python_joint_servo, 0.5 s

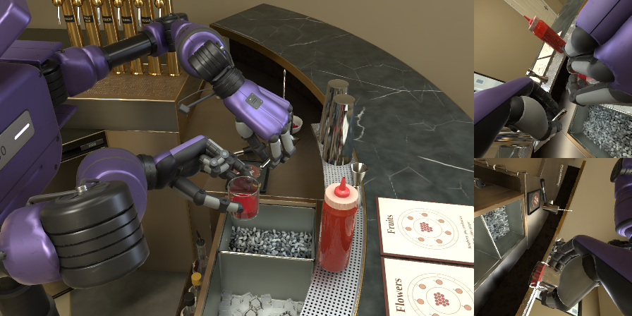R joints 110 0 -111 124 -163 80 -141, 637 175 1156, 93 -10 -36, 11 99 1, 74, tips 26 29 218, 41 129 220, 11 129 219, -18 75 98, -39 73 89. L joints 91 60 -78 127 61 -79 32, 700 356 1145, 15 28 -95, -87 48 1, 9, tips 27 -63 218, 42 -98 219, 11 -98 219, -17 -75 98, -39 -74 89. Torso joints 519. Camera 790 -718 1926, -14 80 -59, 99 15 -3
right.servo_j([1.924, 0.002, -1.943, 2.168, -2.841, 1.396, -2.460])
right.gripper.move(0.074)
right.move_thumb(0.026, 0.029, 0.218)
right.move_index(0.041, 0.129, 0.220)
right.move_middle(0.011, 0.129, 0.219)
right.move_ring(-0.018, 0.075, 0.098)
right.move_little(-0.039, 0.073, 0.089)
left.servo_j([1.594, 1.053, -1.357, 2.216, 1.065, -1.387, 0.561])
left.gripper.move(0.009)
left.move_thumb(0.027, -0.063, 0.218)
left.move_index(0.042, -0.098, 0.219)
left.move_middle(0.011, -0.098, 0.219)
left.move_ring(-0.017, -0.075, 0.098)
left.move_little(-0.039, -0.074, 0.089)
torso.move(0.519)

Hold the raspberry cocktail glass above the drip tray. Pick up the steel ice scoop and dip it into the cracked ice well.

right.servo_j([1.824, -0.077, -1.858, 2.100, -2.840, 1.462, -2.559])
right.gripper.move(0.059)
right.move_thumb(0.027, 0.059, 0.213)
right.move_index(0.040, 0.114, 0.216)
right.move_middle(0.011, 0.115, 0.215)
right.move_little(-0.038, 0.072, 0.090)
left.servo_j([1.729, 0.764, -1.347, 2.079, 1.108, -1.776, 0.929])
left.gripper.move(0.001)
left.move_thumb(0.029, -0.090, 0.209)
left.move_index(0.039, -0.086, 0.215)
left.move_middle(0.010, -0.082, 0.211)
left.move_ring(-0.018, -0.075, 0.098)
left.move_little(-0.038, -0.074, 0.089)
torso.move(0.517)
